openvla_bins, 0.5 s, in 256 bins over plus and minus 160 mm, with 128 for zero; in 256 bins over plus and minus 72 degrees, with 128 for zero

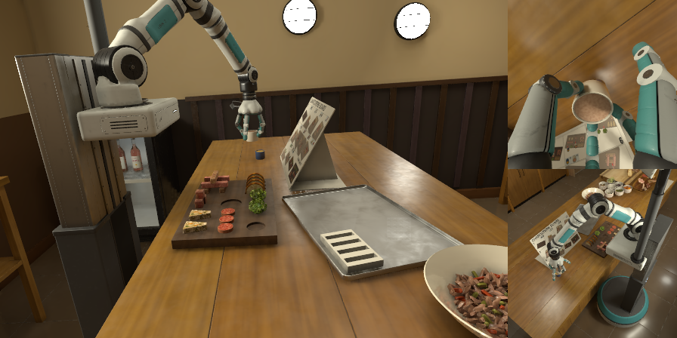R -9 -162 1437, 7 95 31, 100 -7 0, 53, tips 0 -35 146, 89 -29 145, 21 28 147, -20 27 147, -91 -30 145. Base. Camera 402, -7 -95 -30

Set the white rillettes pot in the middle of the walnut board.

117 151 39 127 115 124 61 128 128 128 128 128 128 128 128 128 128 128 128 128 128 128 128 128 128
